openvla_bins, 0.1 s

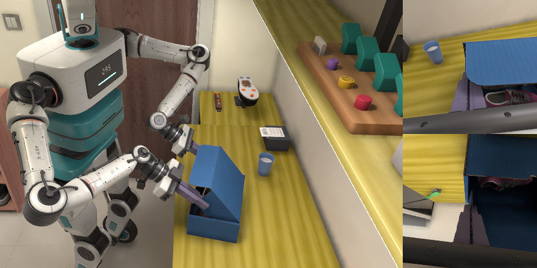R 10 222 1082, 78 59 23, 24 -61 76, 2. L 46 103 1247, 78 56 26, -12 55 -83, 2. Base. Camera 974, 6 -80 -60

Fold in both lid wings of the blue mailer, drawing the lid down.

128 128 128 128 128 128 0 128 128 128 128 128 127 0 128 128 128
